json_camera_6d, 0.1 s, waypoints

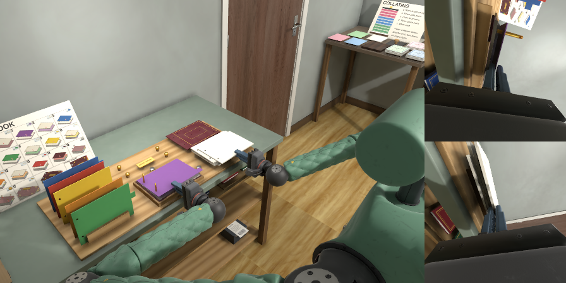R 110 51 1486, -70 -40 59, 0 -83 -56, 4. L -142 168 1320, -69 -33 64, -6 -86 -51, 5. Base. Camera 1733, -1 -83 -56
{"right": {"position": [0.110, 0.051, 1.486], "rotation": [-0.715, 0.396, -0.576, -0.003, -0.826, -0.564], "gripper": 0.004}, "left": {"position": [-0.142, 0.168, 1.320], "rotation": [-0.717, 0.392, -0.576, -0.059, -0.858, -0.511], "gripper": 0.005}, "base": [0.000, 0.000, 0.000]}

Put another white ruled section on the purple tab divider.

{"right": {"position": [0.110, 0.051, 1.486], "rotation": [-0.714, 0.396, -0.577, -0.006, -0.829, -0.560], "gripper": 0.000}, "left": {"position": [-0.125, 0.166, 1.319], "rotation": [-0.718, 0.395, -0.573, -0.061, -0.856, -0.513], "gripper": 0.008}, "base": [0.000, 0.000, 0.000]}
